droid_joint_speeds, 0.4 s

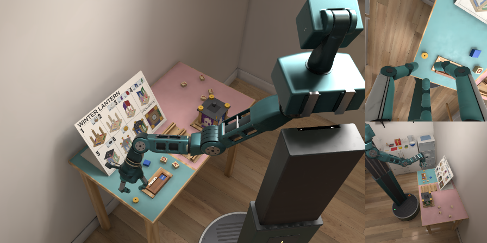R joints -80 37 51 34 -65 121, 121 540 125, 0 0 -100, 65 -76 0, 40, tips 0 -28 153, 25 14 153, -24 14 153. Torso joints 797. Base. Camera -639 432 1469, 62 -7 -78, -10 -99 1

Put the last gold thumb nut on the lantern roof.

[0.00, 0.01, -0.01, 0.00, 0.00, 0.00, 0.73, 0.000, 0.000, 0.000, 0.000, 0.000, 0.000, 0.000, 0.000, 0.000, -0.090, 0.000, 0.000, 0.000]
